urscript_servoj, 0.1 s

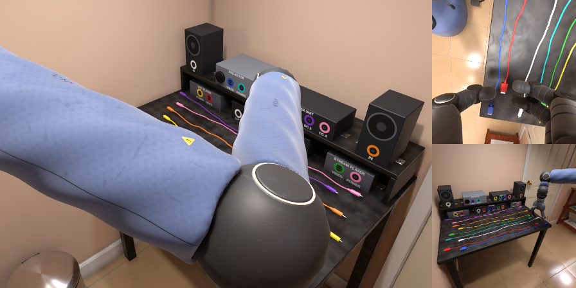R joints 111 126 -122 109 -83 -21 122, 178 -829 88, -7 -6 -100, 70 -72 0, 27, tips 0 -25 159, 15 24 160, -15 24 160. Torso joints 827. Base. Camera -411 -650 775, 80 -10 -60, -12 -99 1
servoj([1.9362, 2.1945, -2.1233, 1.8974, -1.4517, -0.3605, 2.1243])
rq_move(210)
set_thumb([0.000, -0.025, 0.159])
set_index([0.015, 0.024, 0.160])
set_middle([-0.015, 0.024, 0.160])
set_torso([0.827])
set_base([0.000, 0.000, 0.0000])

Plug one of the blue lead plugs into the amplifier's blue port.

servoj([1.8638, 2.1913, -2.1216, 1.8289, -1.3642, -0.3329, 2.1432])
set_thumb([0.000, -0.026, 0.159])
set_base([0.000, 0.000, 0.0003])
